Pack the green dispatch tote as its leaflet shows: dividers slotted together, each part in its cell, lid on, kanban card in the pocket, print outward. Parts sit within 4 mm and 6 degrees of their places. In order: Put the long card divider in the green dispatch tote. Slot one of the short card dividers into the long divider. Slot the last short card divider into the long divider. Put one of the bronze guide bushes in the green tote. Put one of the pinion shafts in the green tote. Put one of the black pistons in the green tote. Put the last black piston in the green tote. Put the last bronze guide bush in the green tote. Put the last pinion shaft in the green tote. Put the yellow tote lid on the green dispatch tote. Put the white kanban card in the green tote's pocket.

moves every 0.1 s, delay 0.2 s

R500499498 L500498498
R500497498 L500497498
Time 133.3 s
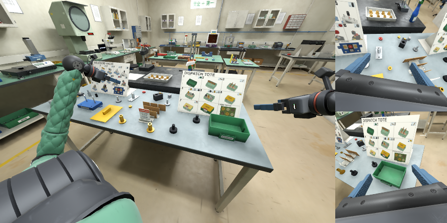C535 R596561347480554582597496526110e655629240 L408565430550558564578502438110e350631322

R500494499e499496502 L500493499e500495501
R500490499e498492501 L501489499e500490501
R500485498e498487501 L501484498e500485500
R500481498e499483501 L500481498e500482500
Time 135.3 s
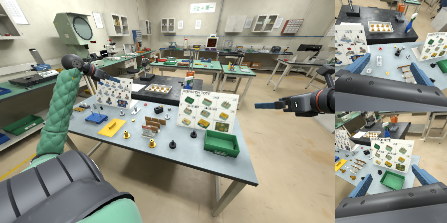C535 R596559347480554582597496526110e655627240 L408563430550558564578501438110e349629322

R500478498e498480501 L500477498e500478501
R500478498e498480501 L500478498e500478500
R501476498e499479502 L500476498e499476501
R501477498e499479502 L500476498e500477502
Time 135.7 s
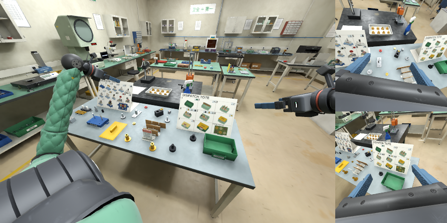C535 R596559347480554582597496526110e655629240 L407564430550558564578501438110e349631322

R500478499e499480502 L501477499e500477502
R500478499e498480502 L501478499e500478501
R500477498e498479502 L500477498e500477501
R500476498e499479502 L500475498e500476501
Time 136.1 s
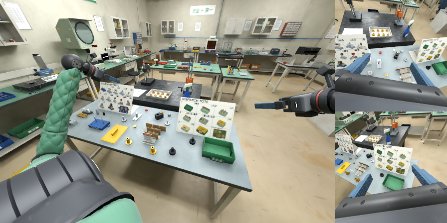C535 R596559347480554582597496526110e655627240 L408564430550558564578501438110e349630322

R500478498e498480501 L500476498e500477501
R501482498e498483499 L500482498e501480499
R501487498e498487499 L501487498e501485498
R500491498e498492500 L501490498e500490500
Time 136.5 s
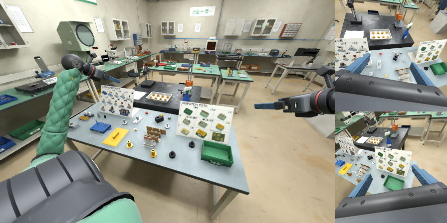C535 R596560347480554582597496526110e655628239 L407564430550558564578501438110e349630322

hold
hold
hold
hold
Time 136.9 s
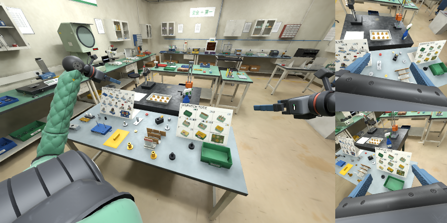C535 R596561347480554582597496526110e655629239 L408565430550558564578501438110e350631321

hold
B500499502
B503496511
B508489527
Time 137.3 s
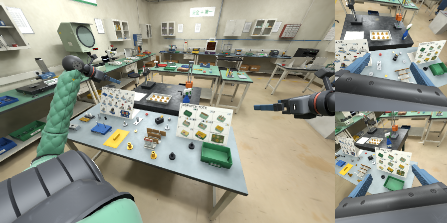C535 R596561347480554582597496526110e655629239 L408565429550558564578501438110e350631321

B513482543
B517477556
B520475564
B520474565
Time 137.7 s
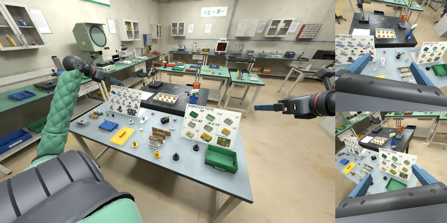C535 R596561347480554582597496526110e655629235 L408565430550558564578501438110e351631324

B518476560
B515480550
B511486536
B505493518
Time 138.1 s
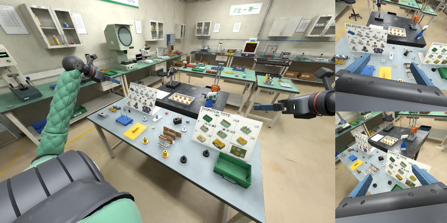C535 R595561347480554582597496526110e653629236 L407565430550558564578502438110e349631324

hold
hold
hold
hold
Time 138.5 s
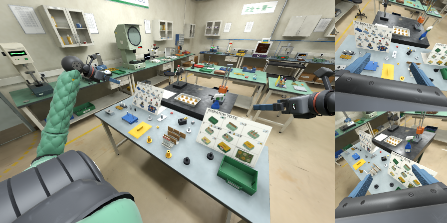C535 R595561347480554582597496526110e654628239 L407565429550558564578501438110e349631321

hold
hold
hold
hold
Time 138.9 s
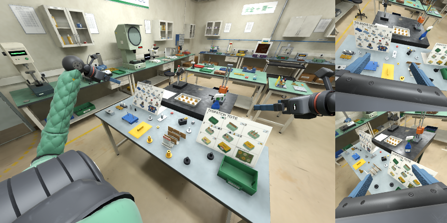C535 R596561347480554582597496526110e655629239 L408565430550558564578501438110e350631321

L512510498500505502460
L527523498499510505460
L538532498499514507460
L541535498499516507460
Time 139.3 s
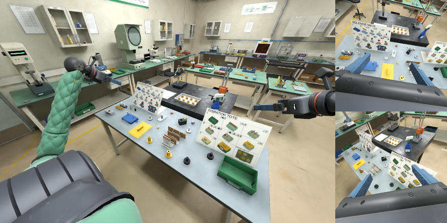C535 R596561347480554582597496526110e655629239 L411568430552559562575503434109e350631321

R501499498 L542538498499517507460
L542539498499517508466
L542539497499517508500
L542539497499517507500
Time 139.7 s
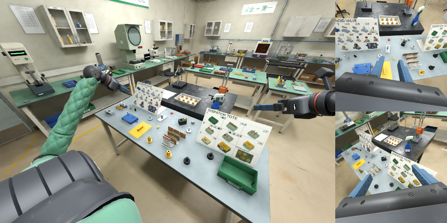C535 R596561347480554582597496526110e655629239 L430586430558567547556509417024e349630321

L541537498499516507500
L542538498499516508500
L542538498499517508500
L540537497499517507500
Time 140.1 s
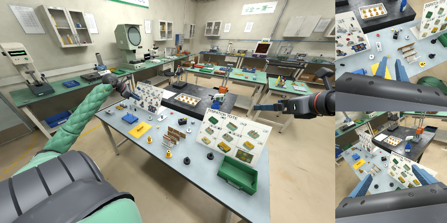C535 R596561347480554582597496526110e655629239 L448603430559574531533513406024e349625326

L539537498499516507500
L540538498499516507500e512483531
L541538498499517508500e518487534
L540537498499517508500e524494534
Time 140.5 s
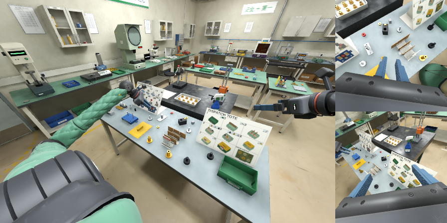C535 R596561347480554582597496526110e654629239 L462618429557580517511513402024e349619333

L540537499499516507500e531504533
L540538499499516507500e540516532
L540537499499516507500e546523529
L541537498499517508500e551526527
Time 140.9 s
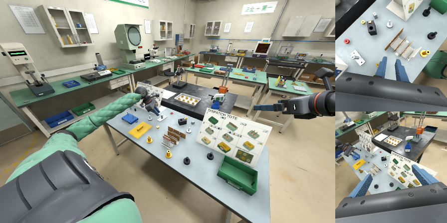C535 R596561346480554582597496526110e654628238 L479635429550586503486511402024e357616345

L539536499500517508500e551525524
L539537498500517508500e553524523
L537535499499515507500e552522521
L534532499499514506500e549518518
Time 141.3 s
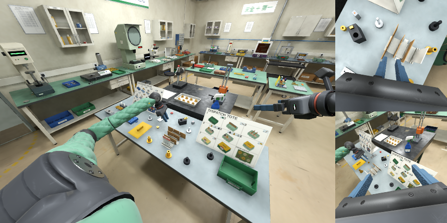C535 R595561346480554582597496526110e654628238 L498654429537592489458506409024e380627358

L528526499500512505500e542514514
L519517499500508504500
L510508499500504502500
hold
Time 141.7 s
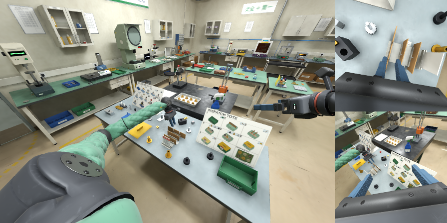C535 R595561346480554582597496526110e654628238 L508665429528594482444501417024e392632362

L500497499501500500500
hold
hold
Le501491507
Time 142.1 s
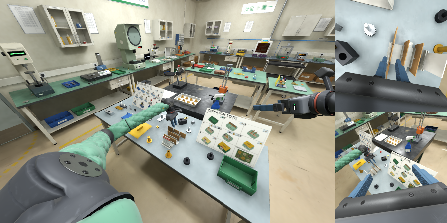C535 R595561346480554582597496526110e654628239 L510667429527595482442501419024e396633364

Le496479513
Le493473515
Le495473515
Le497475513
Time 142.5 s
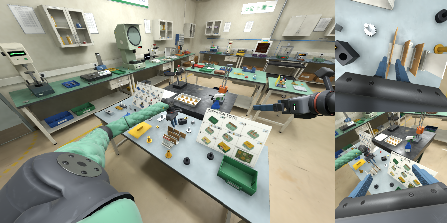C535 R595561346480554582597496526110e654628239 L510667429526595482442500419024e393628366

Le499476513
Le499476512
Le501478512
Le502478512
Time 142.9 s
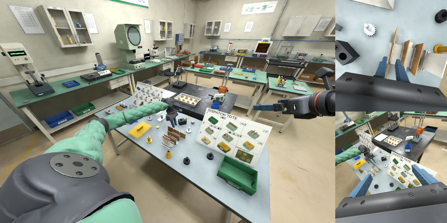C535 R595561346480554582597496526110e654628238 L510667429527595482442501418024e389616371

Le503479511
Le504479511
Le504480510
Le506482510
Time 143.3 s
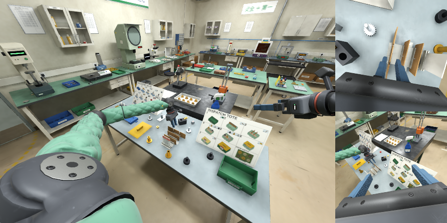C535 R595561346480554582597496526110e654628238 L510667429527595482442501418024e386602375

Le506481510
Le506482509
Le507482509
Le508482509
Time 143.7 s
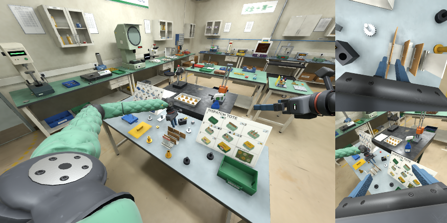C535 R595561346480554582597496526110e654628238 L510666429527595482442501418024e386595378

Le509483509
Le510484509
Le510483509
Le509483508
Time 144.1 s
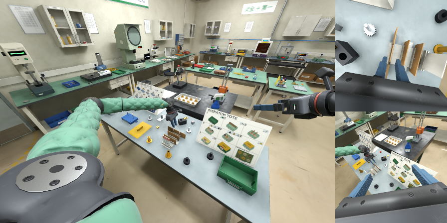C535 R595561346480554582597496526110e654628238 L510667429527595482442501418024e386585381

Le510483508
Le511484508
Le511482508
Le512483508
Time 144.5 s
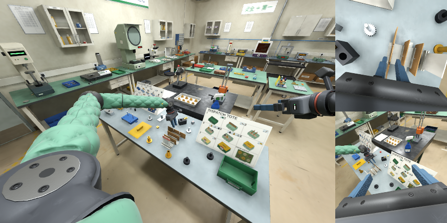C535 R595561346480554582597496526110e654628238 L510667429527595482442501418024e387578383

Le513483508
Le514484508
Le515484508
Le515482508
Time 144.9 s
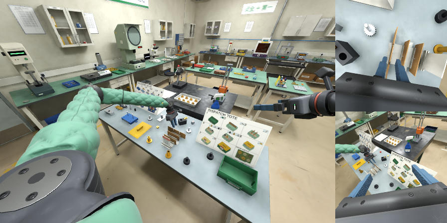C535 R595561346480554582597496526110e654628238 L510667429527595482442501418024e389570385

hold
hold
hold
hold
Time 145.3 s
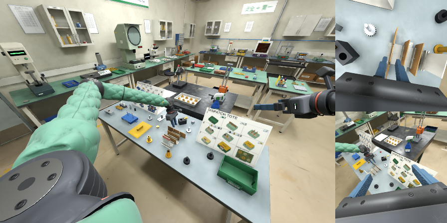C535 R595560346480554582597496526110e654628239 L510666429527595482442501418024e391562386

hold
hold
L504511496
L507523493e520510508
L508528492
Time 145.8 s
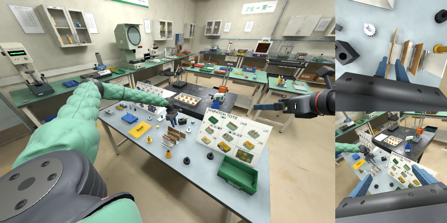C535 R595560346480554582597496526110e654628239 L510666429527595482442501418024e392562386

L507524494
L505518495
L504512496500500500500
L502506497
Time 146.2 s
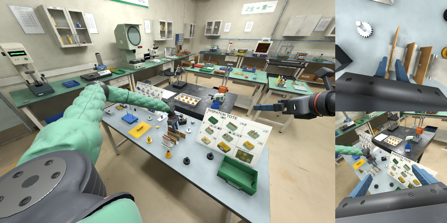C535 R595561346480554582597496526110e654628238 L513679427527595481442500419024e397567388

hold
L500498498
L501498498500500500476
hold
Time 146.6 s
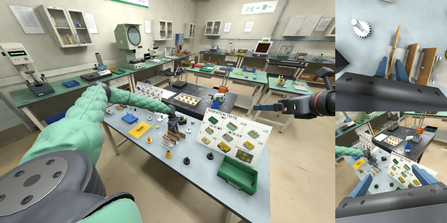C535 R595561346480554582597496526110e654628238 L514681426527595481442500419024e398568389

L500498499
hold
hold
hold
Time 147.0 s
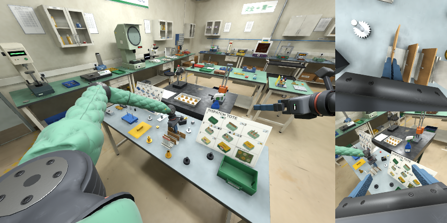C535 R595561346480554582597496526110e654628238 L514681426527595481442500419002e398568389

L500495498
L501481498
L502464497
L508453491501500500500e500483501
L515453482502500499500e503482502
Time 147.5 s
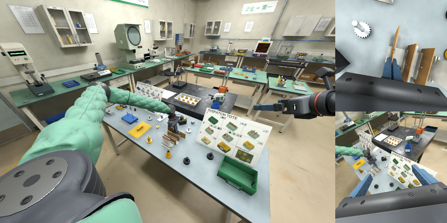C535 R595561346480554582597496526110e654628238 L514679426527595481442500419002e397567388

L527466471503500498500
L535481463504500497500
L539493459504500497500
L540497457504500497500e526499510
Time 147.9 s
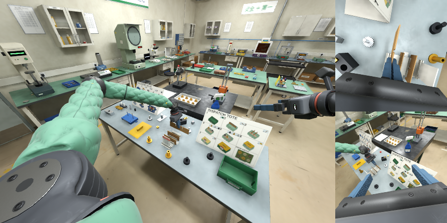C535 R595561346480554582597496526110e654628238 L523661418529595485442504419002e397559389

L540498456505500496500e532498511
L540497456505500496500
L540498455505501496500
L540498456504501496500e540503511
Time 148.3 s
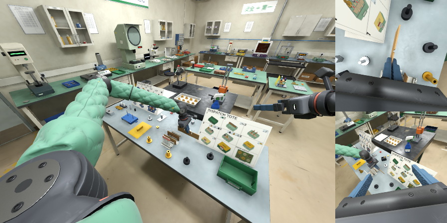C535 R595561346480554582597496526110e654628238 L537660403532594490443511419002e403558391

L539499457504500497500
L539498457505500497500
L539497457505500496500
Re497502500 L539498456504500496500e546510506
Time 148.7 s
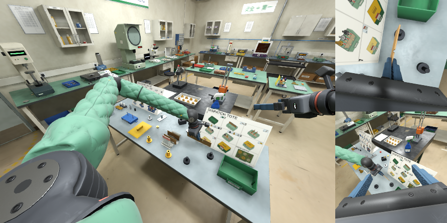C535 R595560346480554582597496526110e654628239 L554659385537593496443519420002e418558395

L538498457504500497500e550509505
L539498457505500497500e552513503
L539499457505500496500e551517501
L539499458505500496500e552517499
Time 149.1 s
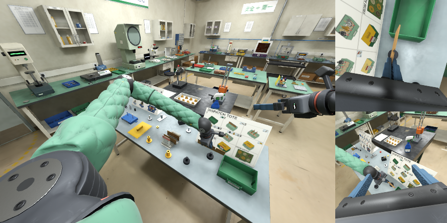C535 R594561346480554582597496526110e653628239 L570660368541591502444527422002e435561398

L539498458505500496500e553516497
L539497457505501497500e554515495
L537500458504501497500e553517492
L534503461504500497500e550520490
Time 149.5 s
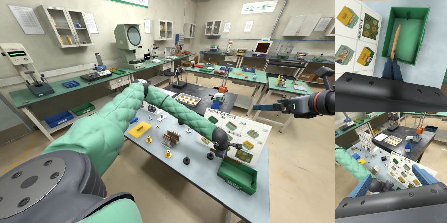C535 R594561346480554582597496526110e653628239 L589660348546588509446536424002e461569398

L523509474503500497500e535519491
L510515486e518517494
L502511496
hold
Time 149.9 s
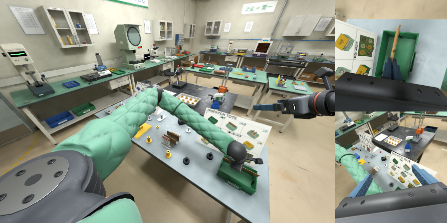C535 R594561346480554582597496526110e652628240 L600662336549586513446541426002e474574395

hold
hold
hold
hold
